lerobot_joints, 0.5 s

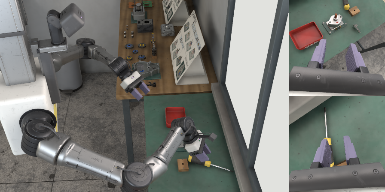R joints 69 32 -75 84 38 -84 -99, 676 -231 108, 50 -28 -82, -50 -87 -1, 30. L joints 60 54 -66 129 55 -49 -155, 485 120 208, 52 -63 -58, -78 -63 -2, 44. Torso joints 360. Base. Camera 249 -1225 1280, 14 77 -62, 98 -21 -4
{"right_j1.pos": 68.7, "right_j2.pos": 32.2, "right_j3.pos": -75.2, "right_j4.pos": 83.6, "right_j5.pos": 37.6, "right_j6.pos": -84.3, "right_j7.pos": -99.4, "right_grip.pos": 32, "left_j1.pos": 60.3, "left_j2.pos": 54.0, "left_j3.pos": -65.8, "left_j4.pos": 129.2, "left_j5.pos": 54.7, "left_j6.pos": -49.4, "left_j7.pos": -154.9, "left_grip.pos": 47, "t1.pos": 359.7, "forward.pos": 0.0, "left.pos": 0.0, "turn_left.pos": 0.0}

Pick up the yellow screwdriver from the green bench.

{"right_j1.pos": 67.8, "right_j2.pos": 19.7, "right_j3.pos": -78.0, "right_j4.pos": 57.7, "right_j5.pos": 28.4, "right_j6.pos": -71.8, "right_j7.pos": -99.3, "right_grip.pos": 32, "left_j1.pos": 50.7, "left_j2.pos": 53.5, "left_j3.pos": -64.5, "left_j4.pos": 125.5, "left_j5.pos": 42.9, "left_j6.pos": -35.2, "left_j7.pos": -153.0, "left_grip.pos": 47, "t1.pos": 359.8, "forward.pos": 0.1, "left.pos": 0.3, "turn_left.pos": 0.0}
